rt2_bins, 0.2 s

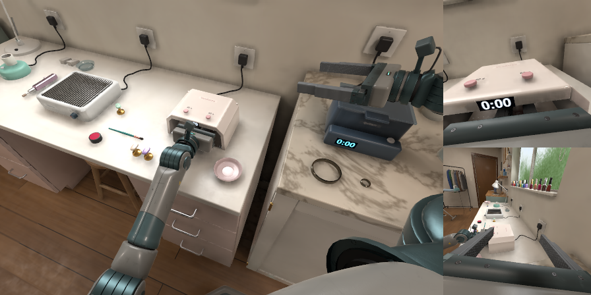R 500 -444 279, 86 45 -25, 45 -89 -5, 128. L 710 -240 39, 69 -70 -19, -71 -71 0, 18. Camera 137 -22 592, 59 -27 -76, -40 -91 1

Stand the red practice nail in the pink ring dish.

0 128 128 128 128 128 128 0 128 128 128 127 128 128 229
